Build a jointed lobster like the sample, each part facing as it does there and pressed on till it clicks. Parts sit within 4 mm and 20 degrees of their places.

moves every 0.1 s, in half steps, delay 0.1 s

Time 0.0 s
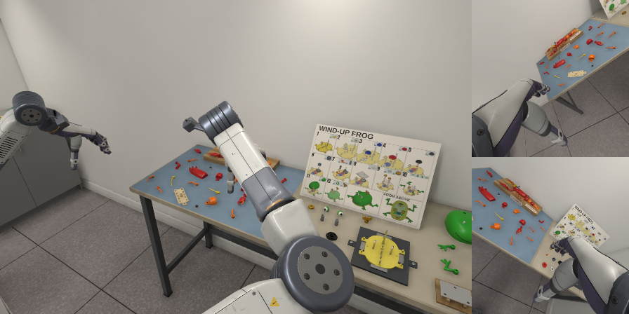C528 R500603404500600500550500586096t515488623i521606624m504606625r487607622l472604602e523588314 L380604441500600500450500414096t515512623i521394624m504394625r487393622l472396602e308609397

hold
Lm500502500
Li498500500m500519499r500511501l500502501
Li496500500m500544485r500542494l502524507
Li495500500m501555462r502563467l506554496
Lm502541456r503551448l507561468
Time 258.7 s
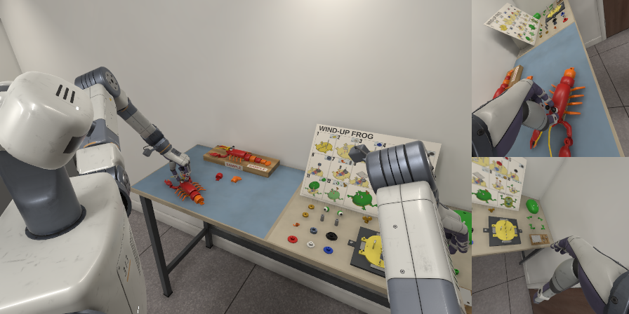C528 R578603342500600500596500530096t515488623i521606624m504606625r487607622l472604602e534588261 L435661496501600500401500514006t515469624i515437626m506457573r490459565l479461559e394551454

L500480500m500500501
L498480499
L485486500
L473494501498500501500
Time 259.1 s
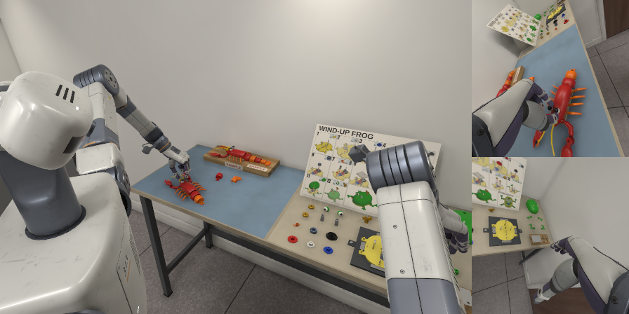C528 R578603342500600500596500530096t515488623i521606624m504606625r487607622l472604602e534588261 L434657496500600500401500514006t515469624i515437626m506457574r490459566l479461559e394548452

L475500501
hold
hold
hold
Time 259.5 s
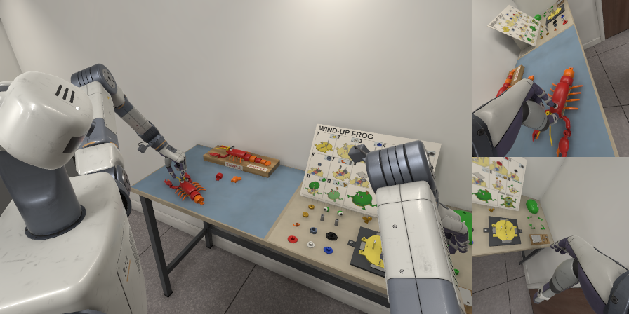C528 R578603342500600500596500530096t515488623i521606624m504606625r487607622l472604602e534588261 L431657496500600499401500514006t515469624i515437626m506457574r490459566l479461559e393548452

L500506500501500502500
L500512500
L500518500
L500520500502500499500
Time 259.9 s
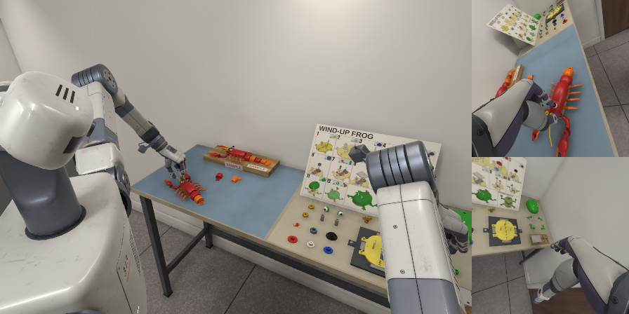C528 R578603342500600500596500530096t515488623i521606624m504606625r487607622l472604602e534588261 L431658496500600500401500514006t515469624i515438626m506457574r490459566l479461559e394549453

hold
L498518501
hold
Li499496501
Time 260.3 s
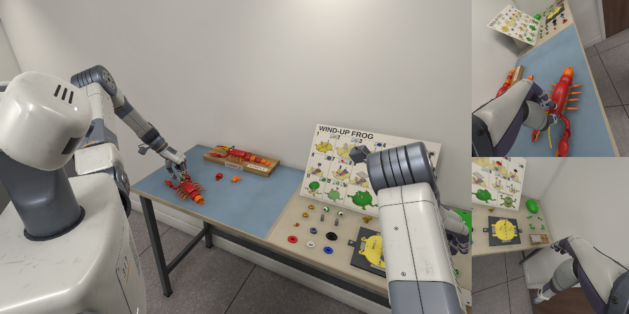C528 R578603341500600500596500530096t515488623i521606624m504606625r487607622l472604602e534588261 L432659496501600501401501514005t515468624i516440625m506457574r490459566l479461559e393550453

hold
L496512501i499495501
L496502501
L497490503i499495501
L498480501i499495501
L515476508501502502500t500513500i500485500
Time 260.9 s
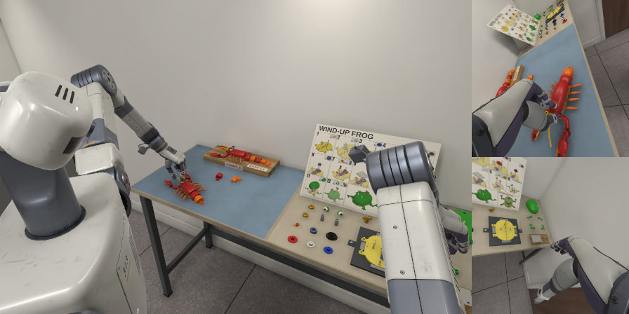C528 R578603342500600500596500530096t515488623i521606624m504606625r487607622l472604602e534588261 L431657496500600500401500513007t515468624i515436626m506457574r490459566l479461559e393548452

L542482521501504502500t500514500i500488500
L573490543500508500500
L601498562500510500500i500498500
L621502573500512500500
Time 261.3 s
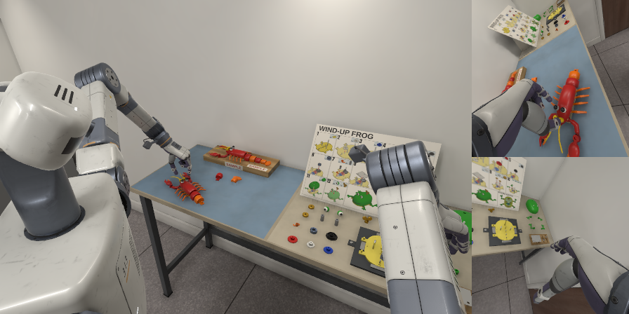C528 R578602341500600500596500530096t515488623i521606624m504606625r487607622l472604602e534588261 L443655503500600501402499518027t515482624i515424626m506457574r490459566l479461559e400551455

L631504577500512500500
L621512571500512500500
L605522561500510500500
L583532549499508498500
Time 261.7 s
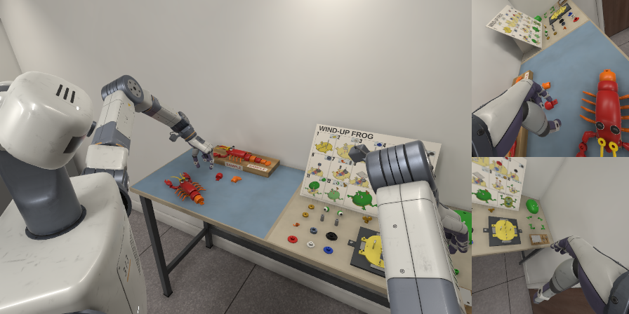C528 R578603341500600500596500530096t515488623i521606624m504606625r487607622l472604602e534588261 L464656514499600500403499525027t515482624i515424626m506457574r490459566l479461559e413565464

L558540535501506498500e543576525
L536540523e527558515
L517526510e510532507
hold
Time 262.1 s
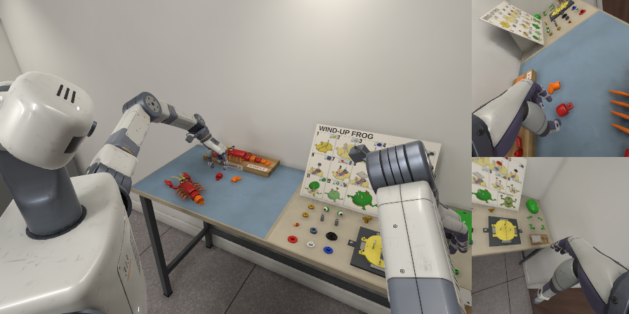C528 R578603342500600500596500530096t515488623i521606624m504606625r487607622l472604602e534588261 L474663520499600500404499528027t515482624i515424626m506457574r490459566l479461560e420577468

hold
hold
L498512494
L496522487
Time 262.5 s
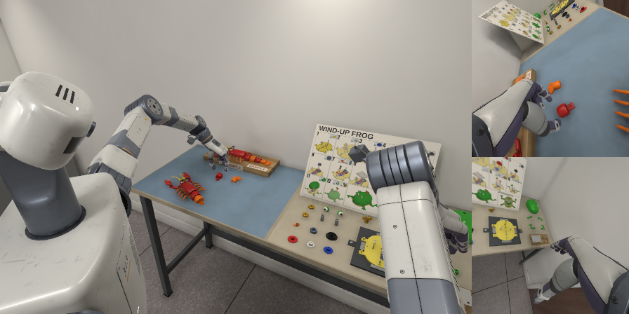C528 R578603342500600500596500530096t515488623i521606624m504606625r487607622l472604602e534588261 L474664520500600500404500528027t515482624i515424626m506457574r490459566l479461559e419577468

L494530485
L497528488
L499524496499502498500
L499518498
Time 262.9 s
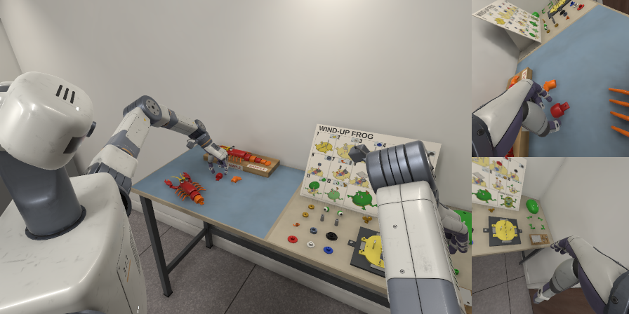C528 R578603342500600500596500530096t515488623i521606624m504606625r487607622l472604602e534588261 L474669518500600500404500528027t515482624i515424626m506457574r490459566l479461560e418579468

L500510500
L500504500
hold
Lt500494500i500506500
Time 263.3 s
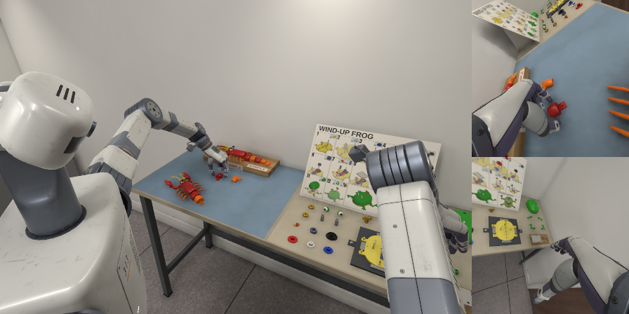C528 R578603342500600500596500530096t515488623i521606624m504606625r487607622l472604602e534588261 L474671518500600500404500529027t515482624i515424626m506457574r490459566l479461560e419580468

hold
Li500506499
Lt500496500i500506499
Lt500497500i500506500
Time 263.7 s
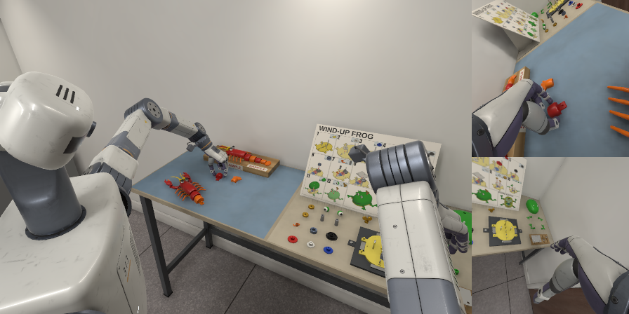C528 R578603342500600500596500530096t515488623i521606624m504606625r487607622l472604602e534588261 L474671518500600500404500529017t515476624i515431625m506457574r490459566l479461560e419580468

Lt500497500i500504500
Lt500496500i500501500
Lt500497499i500503499m500500499
Lt501494498i501507498m500500497r500500497l500500497
Ll501500497
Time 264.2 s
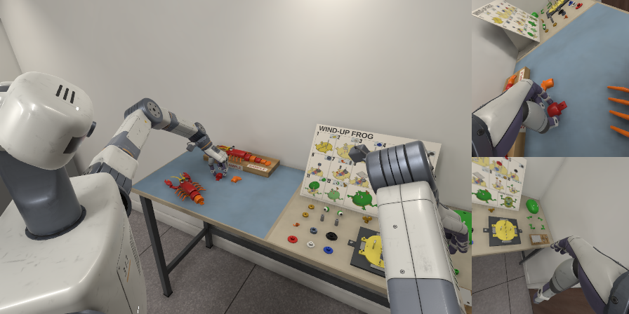C528 R578603342500600500596500530096t515488623i521606624m504606625r487607622l472604602e534588261 L474671518500600500404500529014t515474624i515434625m506457572r490459564l478461558e419580468

Lt501493499m500500497r500500497
L500494500t500493499m500500497r500500497l501499498
L500488500m500500497l501500498
L500480500m500500497r500500497l500500498
